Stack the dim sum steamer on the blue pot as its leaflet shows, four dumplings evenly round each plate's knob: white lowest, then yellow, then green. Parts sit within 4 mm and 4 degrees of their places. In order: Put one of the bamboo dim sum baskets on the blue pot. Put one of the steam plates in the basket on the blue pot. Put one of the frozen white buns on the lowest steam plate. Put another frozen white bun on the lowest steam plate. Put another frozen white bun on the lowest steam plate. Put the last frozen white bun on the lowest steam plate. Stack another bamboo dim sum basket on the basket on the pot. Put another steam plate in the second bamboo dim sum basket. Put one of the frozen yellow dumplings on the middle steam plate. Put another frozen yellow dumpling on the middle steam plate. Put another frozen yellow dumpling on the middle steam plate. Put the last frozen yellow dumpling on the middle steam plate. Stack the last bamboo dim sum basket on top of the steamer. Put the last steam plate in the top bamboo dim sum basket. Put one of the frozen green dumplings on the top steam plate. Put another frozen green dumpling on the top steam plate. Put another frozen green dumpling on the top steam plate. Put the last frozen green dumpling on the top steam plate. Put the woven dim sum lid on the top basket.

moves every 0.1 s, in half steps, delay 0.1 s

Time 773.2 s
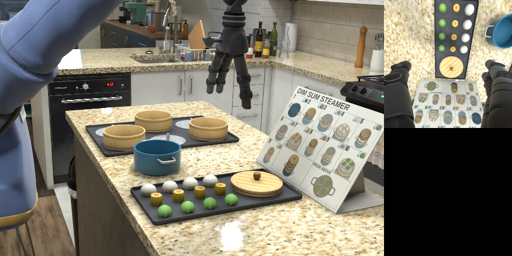C517 R527569554499600500460500592152t500408677i515590678m485590678e497464449

R497498502
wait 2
Re506500499
Re509496499
Re511494498
Re511494498
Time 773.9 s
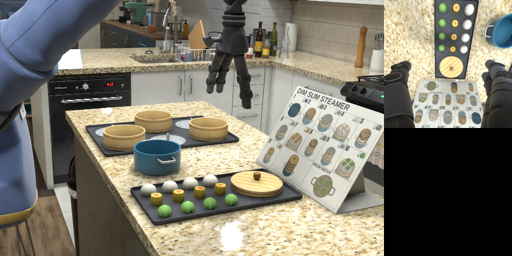C517 R527569555499600500460500592152t500408677i515590678m485590678e497463449

R497500499e513492499
Re515492498
Re516490500
R497498502e516488500
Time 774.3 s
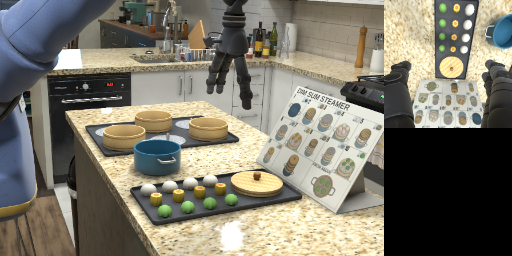C517 R527570554499600500460500592152t500408677i515590678m485590678e499461449

Re516484500
Re519484501
Re519484501
Re519484501
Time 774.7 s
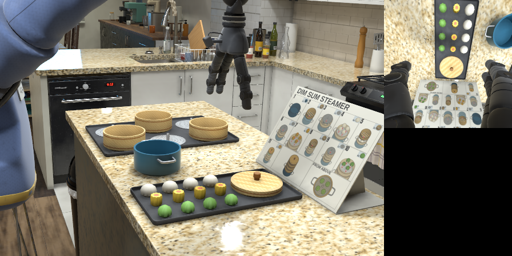C517 R527570554499600500460500592152t500408677i515590678m485590678e502457449

Re519484501
Re520484502
Re520482502
Re520482502
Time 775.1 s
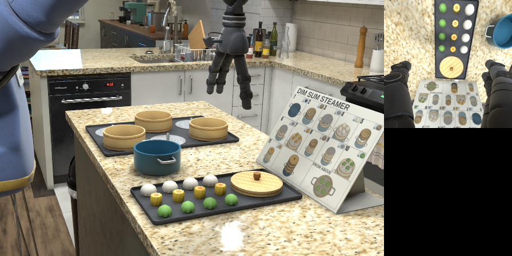C517 R527570554499600500460500592152t500408677i515590678m485590678e505452450

Re520482502
Re520484502
Re520484502
Re518484503
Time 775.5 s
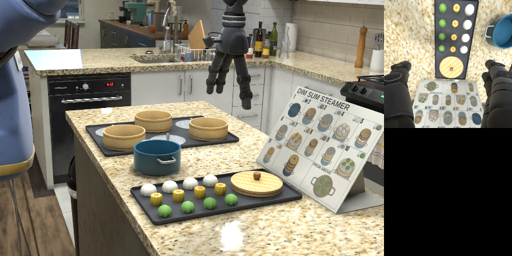C517 R526570554499600500460500592152t500408677i515590678m485590678e509447451

Re516484504
Re516484504
R497496502e516484504
Re518486503
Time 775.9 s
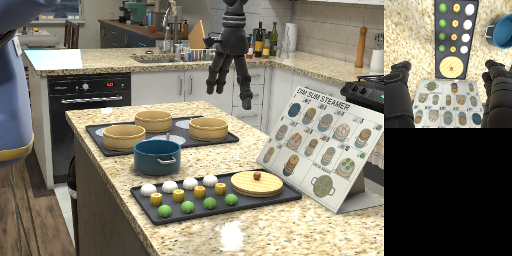C517 R527570554499600500460500592152t500408677i515590678m485590678e512443453

Re519486505
Re517484506
Re517484506
Re517484506
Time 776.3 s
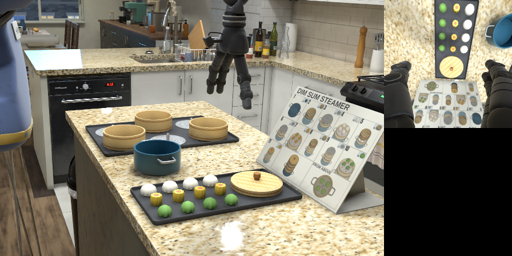C517 R527570554499600500460500592152t500408677i515590678m485590678e515438455

Re515486505
Re511490503
R497496502e510494501
Re510494501
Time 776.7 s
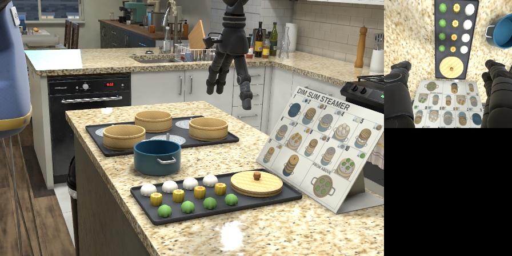C517 R527570554499600500460500592152t500408677i515590678m485590678e518434456

hold
Re507500500
hold
R498494501
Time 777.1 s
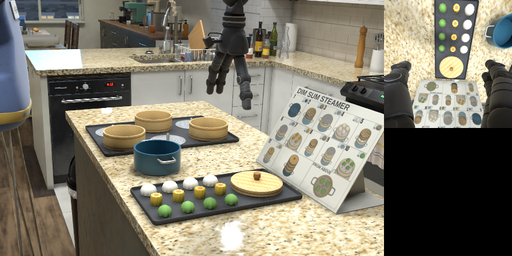C517 R527570554499600500460500592152t500408677i515590678m485590678e520433457

hold
hold
hold
hold
B500503499
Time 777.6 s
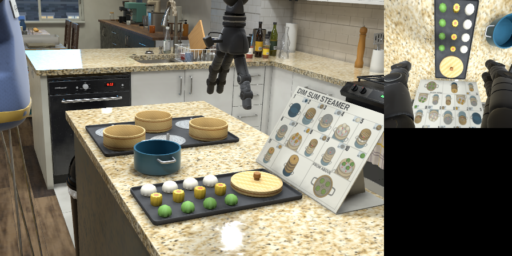C517 R527570554499600500460500592152t500408677i515590678m485590678e520433457

B499509498
R495496503 B497517496
B496525494
B496533492
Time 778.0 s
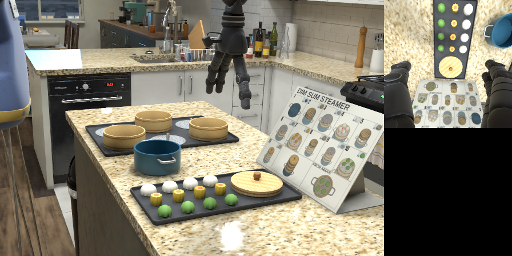C517 R525570556499600500460499592152t500408677i515590678m485590678e517433460

B495541490
B494547489
B494553487
B493558486
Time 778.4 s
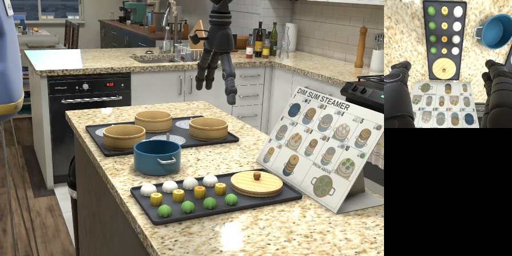C517 R517569566499600500463500593152t500408677i515590678m485590678e507432470

B492563485
B492567484
B492571483
B491572483
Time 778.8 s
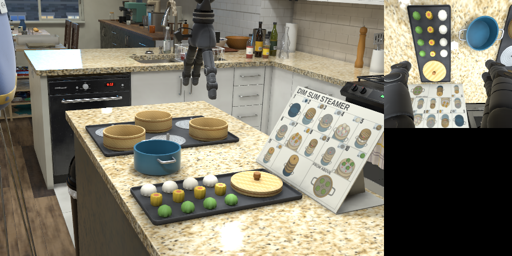C517 R506569582499600500467499594152t500408677i515590678m485590678e491433486

B491573483
B491573483
B491572483
B492570483
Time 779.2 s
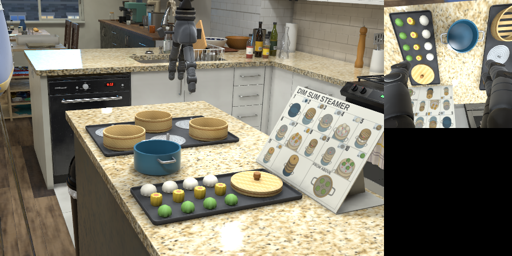C517 R495569599499600500471500596152t500408677i515590678m485590678e474433505

B492568484
B492564485
B493559486
B493555487
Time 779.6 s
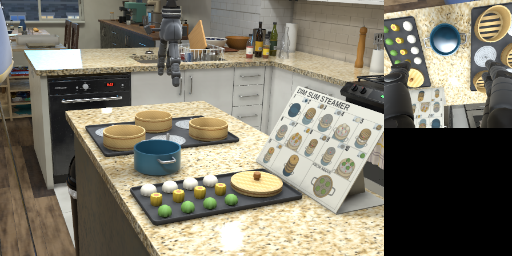C517 R482569620499600500477500597152t500408677i515590678m485590678e459433525

B494549488
B495542490
B496535492
B496527494
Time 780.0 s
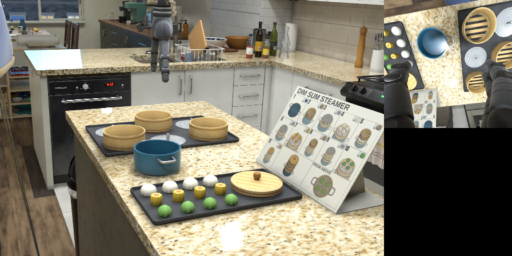C517 R475569633499600500480500598152t500408677i515590678m485590678e448433539

B497519495
B498512497
hold
hold
